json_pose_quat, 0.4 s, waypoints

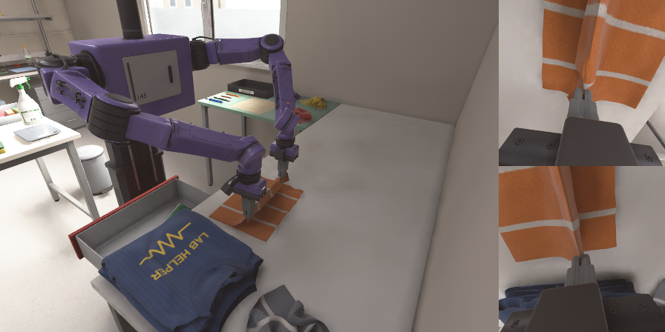R 527 -16 858, 0 0 -100, 99 12 0, 3. L 491 242 859, -1 0 -100, -99 -12 1, 2. Base. Camera 935 -549 1416, -52 69 -50, 79 61 0
{"right": {"position": [0.527, -0.016, 0.858], "rotation": [0.002, 0.665, 0.747, -0.001], "gripper": 0.003}, "left": {"position": [0.491, 0.242, 0.859], "rotation": [0.003, 0.747, -0.665, -0.003], "gripper": 0.002}, "base": [0.000, 0.000, 0.000]}

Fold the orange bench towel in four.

{"right": {"position": [0.550, -0.013, 0.819], "rotation": [0.004, 0.661, 0.750, 0.002], "gripper": 0.000}, "left": {"position": [0.512, 0.244, 0.820], "rotation": [0.000, 0.749, -0.663, 0.000]}, "base": [0.001, 0.000, 0.000]}
